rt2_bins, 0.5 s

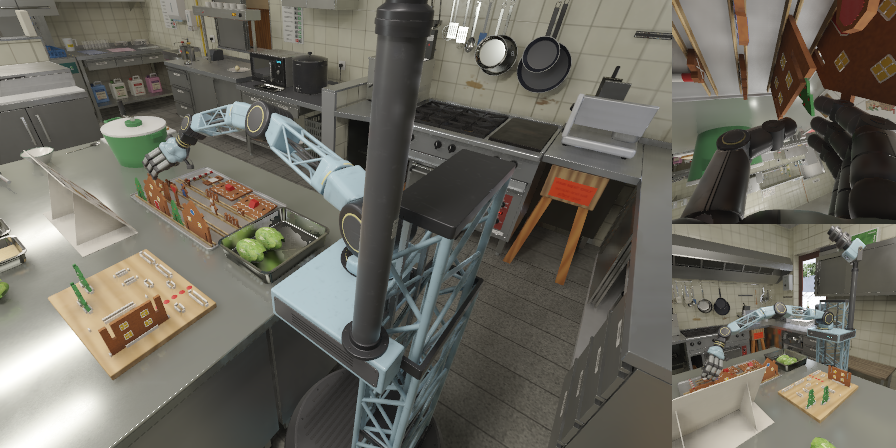R 1154 -5 137, 60 37 -71, -25 93 28, 20, tips 0 5 166, 30 47 178, 0 48 178, -30 47 178. Base. Camera -263 559 794, 51 -64 -57, -77 -64 3

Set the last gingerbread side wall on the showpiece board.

0 127 128 91 128 128 128 221 128 128 128 128 128 128 128 128 128 128 128 128 128 128 128
